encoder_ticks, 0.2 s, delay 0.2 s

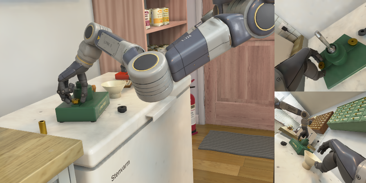R joints 79 79 -122 90 30 46 39, 503 -226 937, 54 62 -57, 38 43 82, 33, tips 15 22 124, 24 70 126, 7 71 126, -10 40 66, -21 39 60. L joints 24 70 -70 79 41 -77 43, 622 94 928, 0 0 -100, -100 8 0, 33, tips 15 -23 125, 24 -71 125, 6 -71 126, -10 -40 66, -22 -39 59. Torso joints 543. Base. Camera 240 1001 1208, 18 -95 -27, -98 -16 -8
2952,2952,655,3069,2386,2567,2494,33,15,22,124,24,70,126,7,71,126,-10,40,66,-21,39,60,2327,2842,1255,2943,2509,1172,2532,33,15,-23,125,24,-71,125,6,-71,126,-10,-40,66,-22,-39,59,543,0,0,2048

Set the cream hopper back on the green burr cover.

2908,2893,656,3023,2379,2553,2466,24,15,29,124,24,64,125,7,65,125,-10,40,66,-21,39,60,2168,2863,1273,2834,2353,922,2971,9,15,-30,125,24,-63,125,6,-64,125,-10,-41,65,-21,-39,59,543,0,0,2048
